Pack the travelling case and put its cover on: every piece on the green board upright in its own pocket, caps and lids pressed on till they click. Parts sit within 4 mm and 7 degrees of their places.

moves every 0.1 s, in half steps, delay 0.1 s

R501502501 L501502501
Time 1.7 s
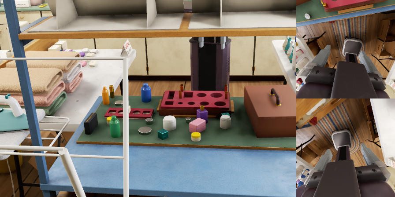C524 R505625761500600501412500548094e515511799 L568637695500600501412500548094e585525735

B503500502
B510499506
B520499511
B530498516
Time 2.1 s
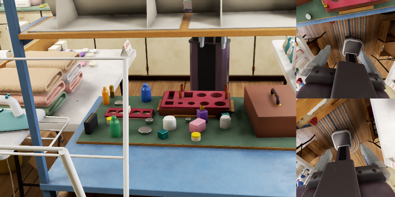C524 R505625757500600500411500546094e513511794 L568637693500600500411500546094e585525731

L496504496 B539498522
B546497527
B553497530
B558497532
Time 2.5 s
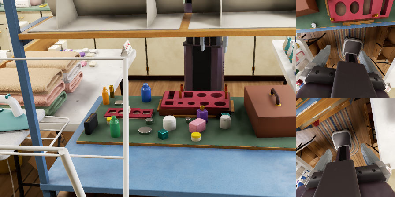C524 R499625735500600501408500539094e505511773 L567637676500600500408500539094e581525716

R499502499 B561498534
B562498535
B562497535
B560497534
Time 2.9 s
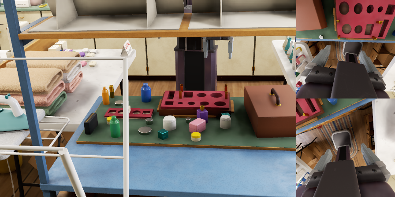C524 R495625704500600501404500529094e497511743 L569637652500600501404500529094e579525694

B557497533
B552497530
B546498526
B538498522
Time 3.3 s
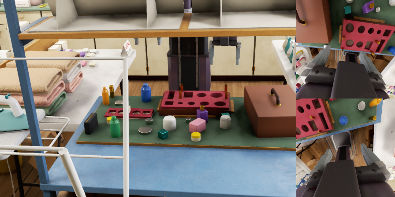C524 R494625677500600501402500520094e493511717 L573637632500600501402500520094e579525675

B530498517
B521498512
B510499506
L501500504
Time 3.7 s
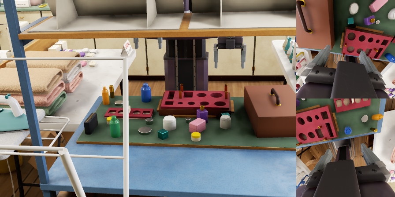C524 R494625666500600501401500517094e492511706 L575637624500600501401500517094e579525668

hold
hold
hold
R497504497 L497504500500500500464
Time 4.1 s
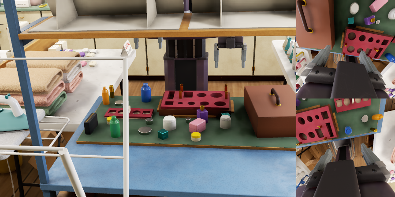C524 R494625667500600501401500517094e492511706 L575637625500600501401500517094e579525668

R485508493 L483506508
R468514486 L466510519500502500500
R447522473 L443516527500504500500
R430528461 L424520533500504500500
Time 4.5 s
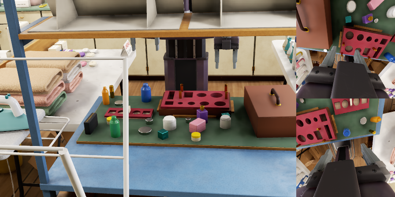C524 R488627663500600501401500517094e489513701 L568639628500600501402500518058e575526668

R418532457 L411524537500506500500
R412534454 L406526543
R409536451 L403526546500506503500
R409536451 L403526546500506503500
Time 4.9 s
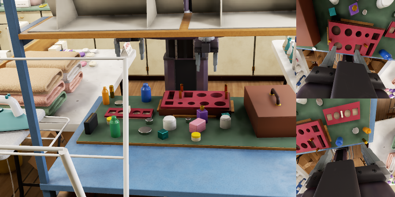C524 R470635653501600501401501517094e479520690 L548644637501600500402500522058e562528670

R409536451 L403526543501506501500
R411534452 L401526544501506501500
R420532457 L401526544500506503500
R433526464 L401526544500506503500
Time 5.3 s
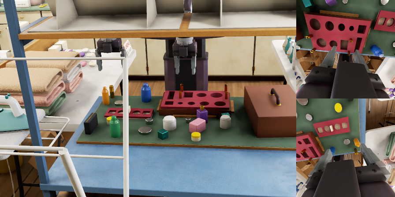C524 R451642643501600501401501517094e467530682 L527650646501600500403501526058e548532674

R453518476 L403528546500506503500
R469512482 L403528546500506503500
R485506493 L404526544501506501500
L404526544501506501500
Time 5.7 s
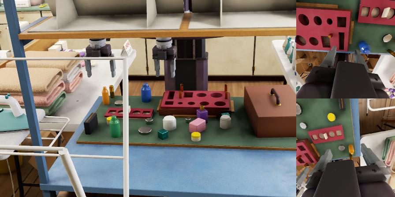C524 R443645639501600501401501517094e463535679 L506655656501600500405501530058e534539679

R501502501 L416524539500504503500
L430520534500504503500
L450518523
L467516515
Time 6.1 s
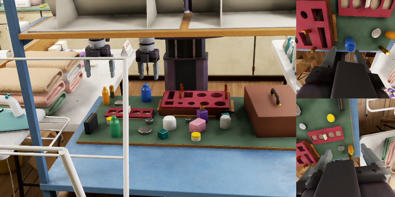C524 R443645639500600501401500517094e463535679 L491660663501600500406501533058e525546684

L483510508
hold
hold
hold
hold
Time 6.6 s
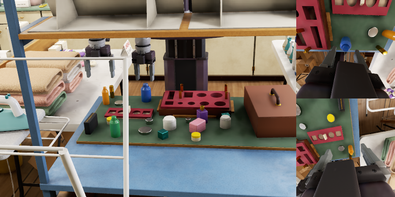C524 R443645639500600501401500517094e463535679 L488661664500600501406500533058e524547684

hold
hold
R504502502
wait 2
R501500501 L503502503
L503504503
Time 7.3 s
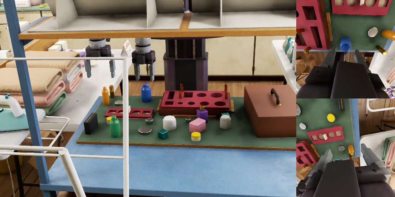C524 R443645639500600501401500517094e463535679 L488661664500600501406500533058e524547684

L501514504500502500500
L500528506
L500544506
L501558504
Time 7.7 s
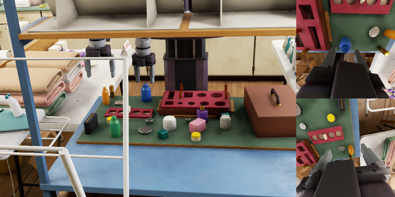C524 R443645639500600501401500517094e463535679 L488666665500600501406500534058e522552683

L501556501
L503548500
L501534501
L501520501
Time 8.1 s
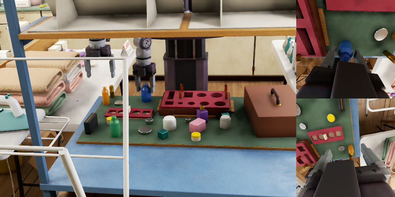C524 R443645639500600501401500517094e463535679 L488677665501600501406500534058e520560682

L501510501
hold
hold
hold
L501500501500500500480
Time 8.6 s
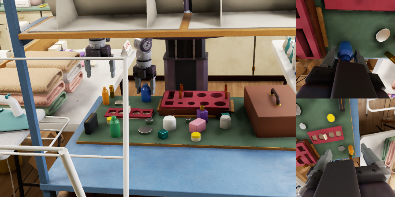C524 R443645639500600501401500517094e463535679 L488678665500600501406500534058e519561682

hold
hold
hold
L503494500
L509482497
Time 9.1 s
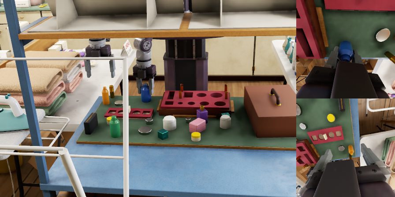C524 R443645639500600501401500517094e463535679 L488678665500600501406500534045e520560682

L521468491500500500490
L540454481500498500500
L559446472500496500500
L574444465499494499500
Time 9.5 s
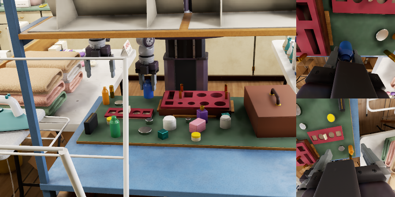C524 R443645639500600501401500517094e463535679 L494669662499600501406499533045e526550680

L585446458499494499500
L590452456500494497500
L595464454501494499500
L597476452500494500500
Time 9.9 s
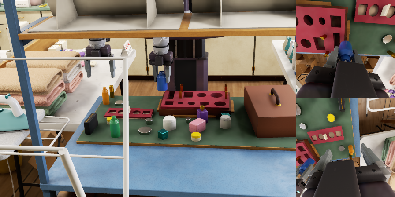C524 R443645639500600501401500517094e463535679 L512658652499600501404499528045e539539674

L600488452499494499500
L600498452500494497500
L600508452500494497500
L600518452499494499500
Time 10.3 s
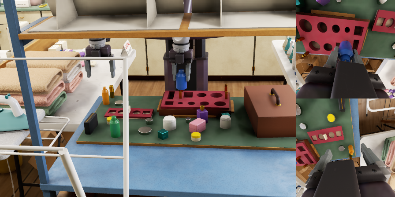C524 R444645639500600501401500517094e463535679 L533656641499600501403499524045e553537667

L597524452499494499500
L597528452500494497500
L590528456499494499500
L580524462499494499500
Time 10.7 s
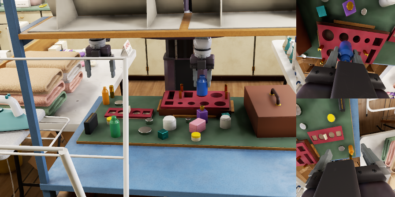C524 R444645639500600501401500517094e463535679 L553661630499600501402499520045e565542658

L563520470
L543518478499498499500
L526514489499498499500
hold
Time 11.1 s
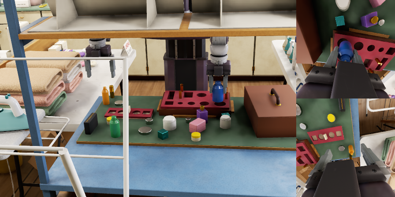C524 R444645639500600501401500517094e463535679 L565665624499600501402499517045e572545654

hold
hold
hold
L501508501
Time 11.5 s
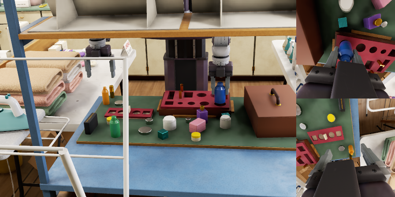C524 R444645639500600501401500517094e463535679 L566665624500600500401500517045e572546654

L503514503
L503518503
L500522503
L500528503
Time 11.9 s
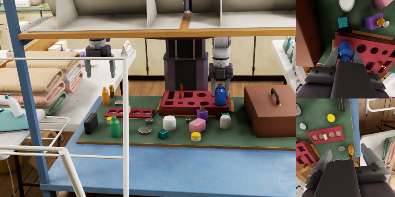C524 R444645639500600501401500517094e463535679 L566668624500600501401500517045e572548653

L501532501
L501526501
L501516501
L500508503
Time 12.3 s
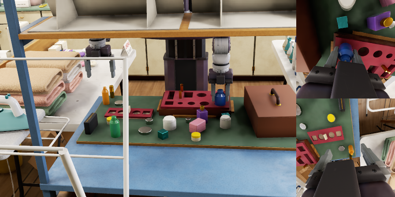C524 R444645639500600501401500517094e463535679 L566674624500600501401500517045e572553651

hold
hold
L500504503500498500510
L500504503500498500509
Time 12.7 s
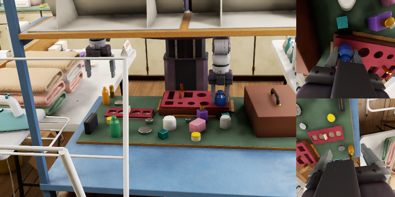C524 R444645639500600501401500517094e463535679 L566674624500600500401500517045e571553651

hold
hold
L501498501
L501482501
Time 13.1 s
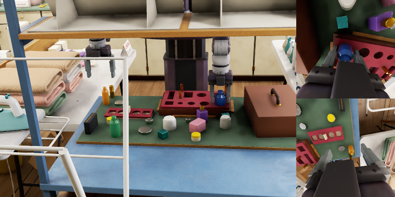C524 R444645639500600501401500517094e463535679 L566675625500600501401500516054e571553651

L500464500
L500444492
L501434477
L500456448
